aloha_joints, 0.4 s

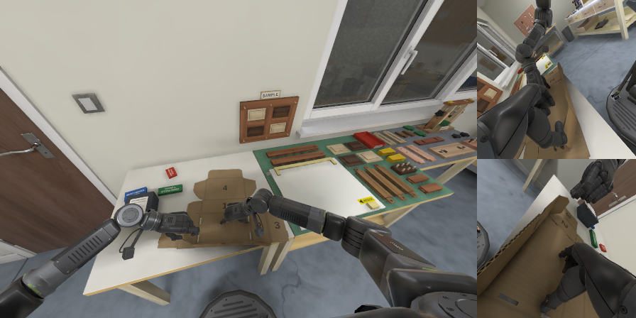R joints 37 31 -67 89 62 -46 -41, 413 -43 13, 16 -1 -99, 12 99 1, 70, tips 13 -12 123, 14 103 124, 6 43 74, -10 40 66, -21 39 60. L joints 27 49 -49 102 96 -58 -66, 347 138 87, 0 -21 -98, 1 98 -21, 20, tips 17 -22 106, 17 -71 107, 6 -43 74, -10 -41 66, -22 -39 59. Torso joints 390. Base. Camera 71 -11 708, 73 -11 -67, -15 -99 0
[0.466, 0.856, -0.851, 1.778, 1.669, -1.008, -1.153, 0.21, 0.017, -0.022, 0.106, 0.017, -0.071, 0.107, 0.006, -0.043, 0.074, -0.010, -0.041, 0.066, -0.022, -0.039, 0.059, 0.648, 0.535, -1.166, 1.561, 1.088, -0.803, -0.722, 0.73, 0.013, -0.012, 0.123, 0.014, 0.103, 0.124, 0.006, 0.043, 0.074, -0.010, 0.040, 0.066, -0.021, 0.039, 0.060, 0.390, 0.000, 0.000, 0.000]

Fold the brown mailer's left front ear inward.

[0.254, 0.914, -0.758, 1.800, 1.706, -0.715, -1.141, 0.21, 0.017, -0.022, 0.106, 0.017, -0.071, 0.107, 0.006, -0.043, 0.074, -0.010, -0.041, 0.065, -0.021, -0.039, 0.059, 0.637, 0.533, -1.171, 1.534, 1.111, -0.785, -0.758, 0.57, 0.016, -0.006, 0.125, 0.015, 0.100, 0.125, 0.006, 0.043, 0.074, -0.010, 0.040, 0.065, -0.021, 0.039, 0.060, 0.389, 0.000, 0.000, 0.000]
